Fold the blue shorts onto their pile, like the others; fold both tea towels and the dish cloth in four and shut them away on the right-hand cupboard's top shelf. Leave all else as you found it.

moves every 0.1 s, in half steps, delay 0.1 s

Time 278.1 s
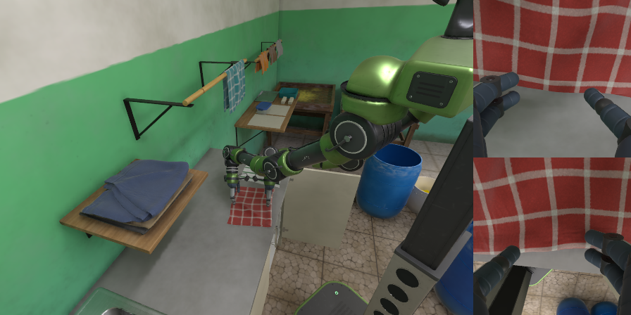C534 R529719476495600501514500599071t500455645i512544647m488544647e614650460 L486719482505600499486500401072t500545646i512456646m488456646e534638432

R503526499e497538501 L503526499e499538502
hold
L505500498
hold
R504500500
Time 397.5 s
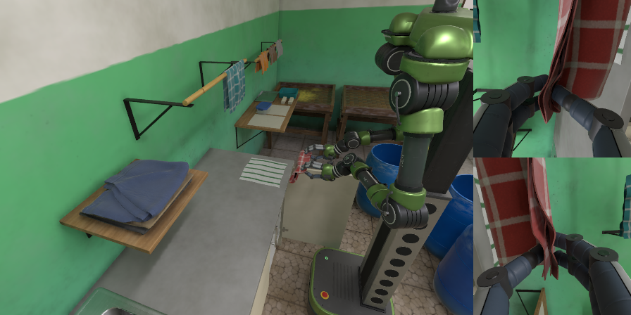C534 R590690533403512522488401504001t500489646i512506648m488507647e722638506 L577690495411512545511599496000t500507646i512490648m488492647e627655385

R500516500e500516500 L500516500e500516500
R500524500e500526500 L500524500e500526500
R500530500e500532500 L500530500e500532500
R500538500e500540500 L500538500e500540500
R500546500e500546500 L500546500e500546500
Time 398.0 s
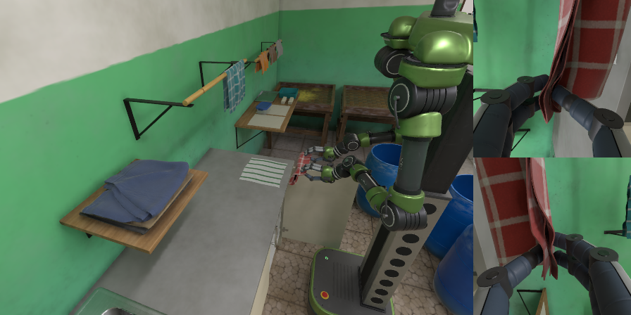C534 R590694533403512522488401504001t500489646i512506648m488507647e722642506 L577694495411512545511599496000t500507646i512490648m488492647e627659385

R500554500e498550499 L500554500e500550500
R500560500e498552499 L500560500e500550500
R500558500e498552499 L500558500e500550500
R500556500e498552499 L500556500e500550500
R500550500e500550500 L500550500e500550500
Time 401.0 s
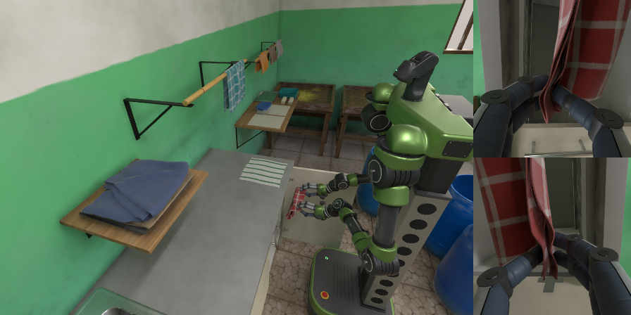C534 R590761533403512522488401504001t500489646i512506648m488507647e721707506 L577761495411512545511599496000t500507646i512490648m488492647e627724385

R500550500e500550500 L501550498e500550500
R500548500e500550500 L501550498e500550500
R501550498e500550500 L501552498e500550500
R500550500e500550500 L500550500e500550500
R500550500e500550500 L500548500e500550500
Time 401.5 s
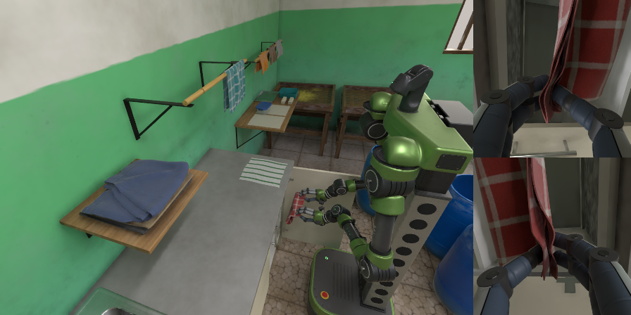C534 R590771533403512522488401504001t500489646i512506648m488507647e721718506 L577771494411512545511599496000t500507646i512490648m488492647e627735385

R500548500e500550500 L500548500e500550500
R500548500e500550500 L500548500e500550500
R500548500e500550500 L500548500e500550500
R500546500e503548499 L500546500e500550500
R500540500e503548499 L500540500e501550498
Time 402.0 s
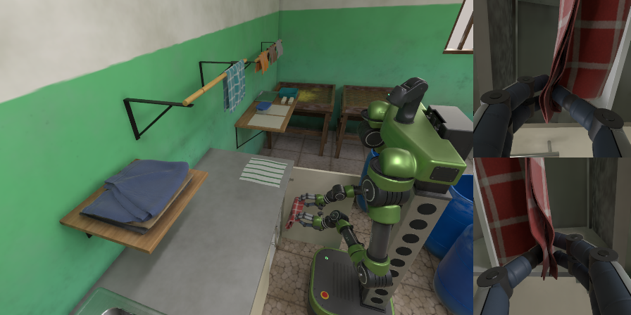C534 R590783533403512522488401504001t500489646i512506648m488507647e721729506 L577783495411512545511599496000t500507646i512490648m488492647e627746385

R500534500e504542500 L500534500e501544498
R502526501e503532499 L501526498e501534498
R500516500e502518501 L501516498e501520498
R500508500 L500508500
hold
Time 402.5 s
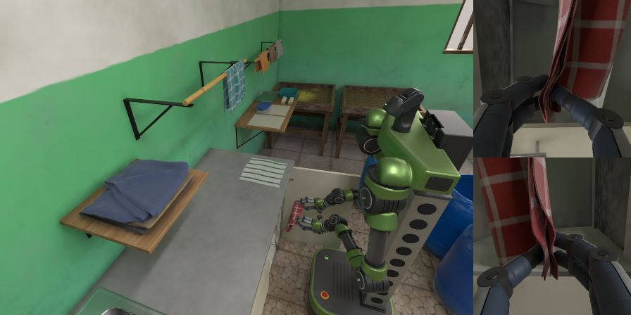C534 R590790533403512522488401504001t500489646i512506648m488507647e722737505 L577790494411512545511599496000t500507646i512490648m488492647e627755385

hold
hold
hold
R488502504 L488502504
R475504510 L473504509
R459506517 L458506516
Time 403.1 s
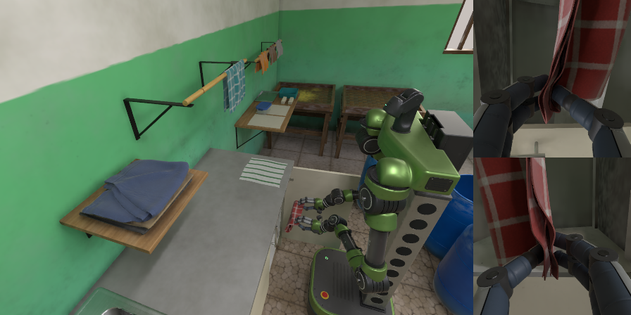C534 R589790533403512522488401504001t500489646i512506648m488507647e721738505 L576790495411512545511599496000t500507646i512490648m488492647e627755385

R450508519 L447508521
R440510522499500502500 L440508524501500503500
R432510526 L434510526
R427510528 L429510529
R425510529502502501500 L425510529
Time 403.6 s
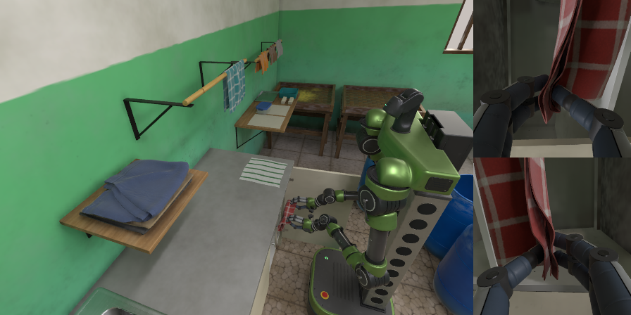C534 R577792538403511522490401504001t500489646i512506648m488507647e711745504 L563792500411511545510599496000t500507646i512490648m488492647e631757391

R422510530 L420508530
R420510530 L418510531499502502500
R418508531499500502500 L418510531
R420508530 L420508530501500503500
R423508528 L423506528
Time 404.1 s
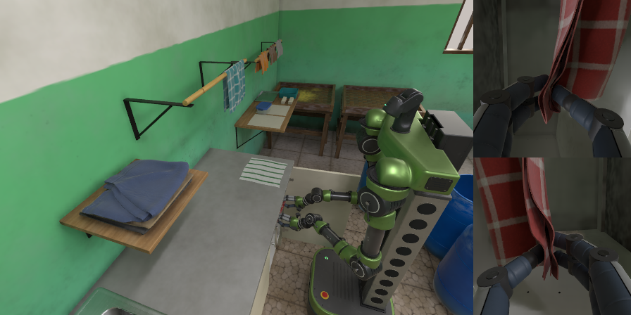C534 R561794544403510523490401503001t500489646i512506648m488507647e694753508 L547794506412510546509599496000t500507646i512490648m488492647e630759404

R427506528 L428506526
R432504526502500501500 L433506524
R440504522 L441504520
R451504518 L450504519
R460502515 L460502515
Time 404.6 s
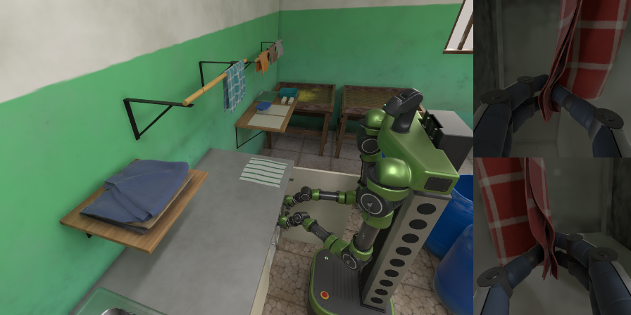C534 R544796550403509523491400503001t500489646i512506648m488507647e679758512 L530796512411509545509600497000t500507646i512490648m488492647e625759415

R475500510 L476500508
hold
hold
hold
hold
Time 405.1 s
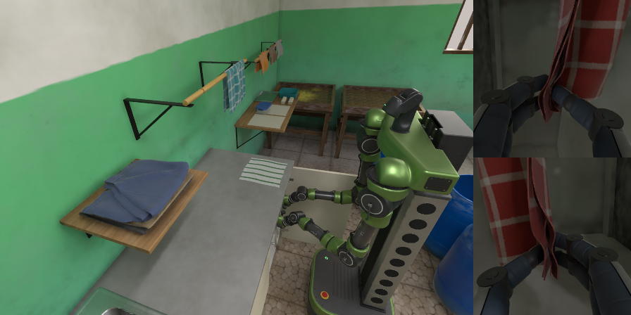C534 R540796552403509523491400503001t500489646i512506648m488507647e673759514 L526796514411509545509600497000t500507646i512490648m488492647e622759419

L502500501
hold
R503498499 L500500500501500503500
R503498499499500502500 L501498498
hold
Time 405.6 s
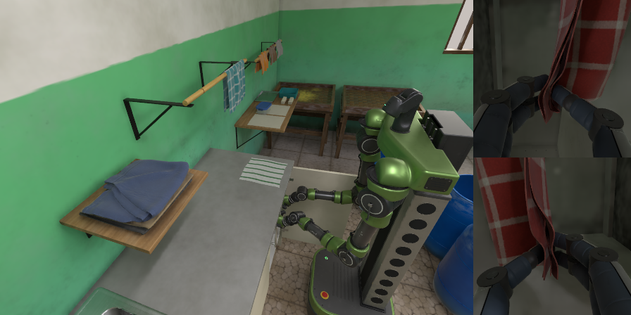C534 R540796552403509523491400503001t500489646i512506648m488507647e673759514 L526796514411509545508600497000t500507646i512490648m488492647e622759419

R501498498
hold
hold
hold
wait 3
R503496499e503512499 Le501512498
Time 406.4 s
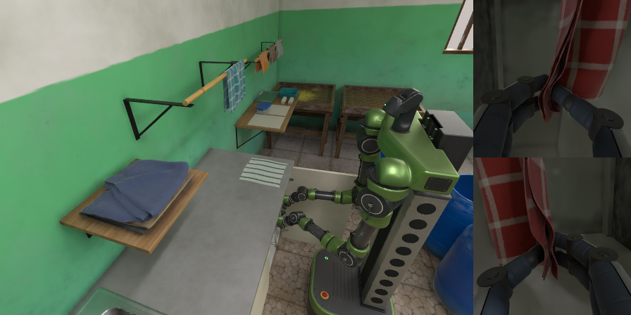C534 R540796552403509523492400503001t500489646i512506648m488507647e673759514 L526796514411508545508600497000t500507646i512490648m488492647e622759419

Re503520499 Le501520498
Re504528500 Le501528496
Re503532499 L500494500e501532496
Re503538499 Le501538496
Re503542499 Le501544496
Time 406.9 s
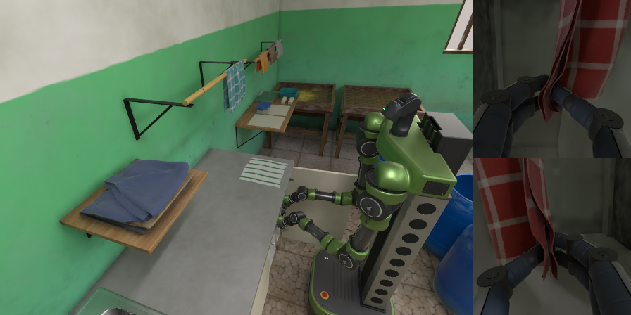C534 R540796552403509523492400503001t500489646i512506648m488507647e674763514 L526796514411508545508600497000t500507646i512490648m488492647e622763418

R500496500e502546501 Le501548498
Re500550500 L503498499500500500500e501550498
Re500552500 Le500552500
Re497552501 Le499552502
Re497552501 Le499552504
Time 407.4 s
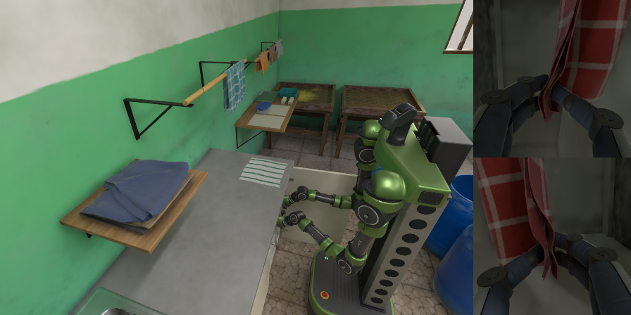C534 R540796552403509523492400503001t500489646i512506648m488507647e675773513 L526796514411509545508600497000t500507646i512490648m488492647e623774418

Re495552502 Le497552503
Re495552502 L500498500e496550505
Re495548502 Le496548505
R501500498e493544502 Le496542505
Re493538502 Le496536505
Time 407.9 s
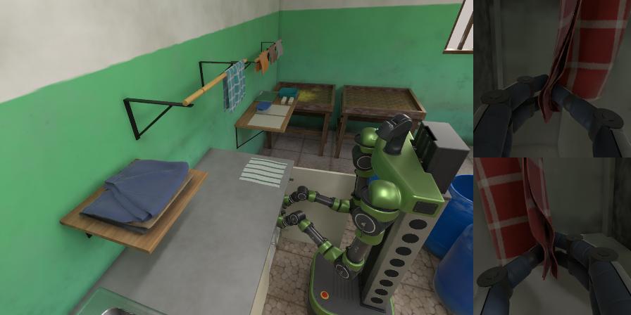C534 R540796552403509523492400503001t500489646i512506648m488507647e674784514 L526796514411509545508600497000t500507646i512490648m488492647e622785419

Re495532502 Le496530505
Re495524502 L501500498e497524503
R500500500 Le499516504
hold
hold
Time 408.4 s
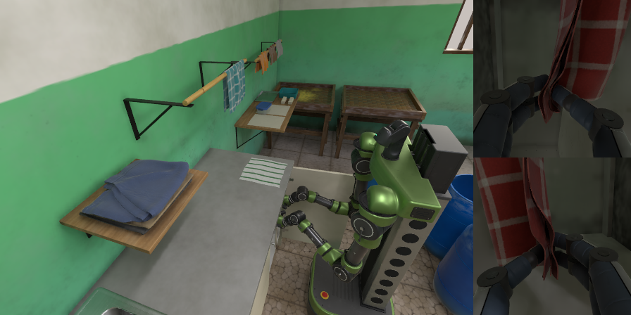C534 R540796552403509523492400503001t500489646i512506648m488507647e673791514 L526796514411508545508600497000t500507646i512490648m488492647e622791419

hold
R490500505 L490500505
R477500509 L477502509
R465500512 L465502512
R461502513 L462502516
R458502514 L459502517
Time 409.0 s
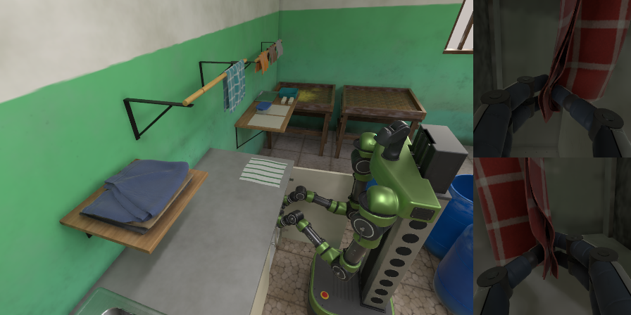C534 R537796553403509523492400503001t500489646i512506648m488507647e669792515 L522797515411508545508600497000t500507646i512490648m488492647e620791422

R458502516 L458500516
R455500517 L455502517
R452502518 L453502516
R450502519 L449502517
R447502521 L448502519
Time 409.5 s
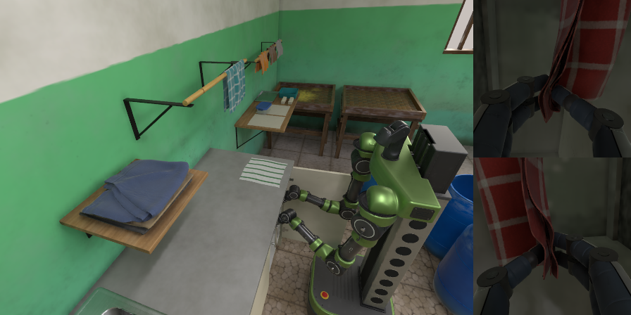C534 R527797557403509523492400503001t500489646i512506648m488507647e660792518 L513797519411508545508600497000t500507646i512490648m488492647e614790428

R447502521 L447502521
R445502520 L445502520
R445502520 L445502522
R443502521 L443502521
R440502522 L442502523
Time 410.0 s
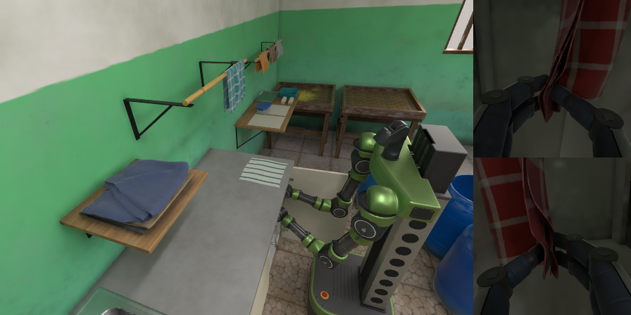C534 R515798562403509522492400503001t500489646i512506648m488507647e648790522 L501798524411508545508600497000t500507646i512490648m488492647e606787435

R440502522 L440504522
R440502522 L438504522
R438502523 L438504522
R438502523 L438504522
R438504523 L438504522
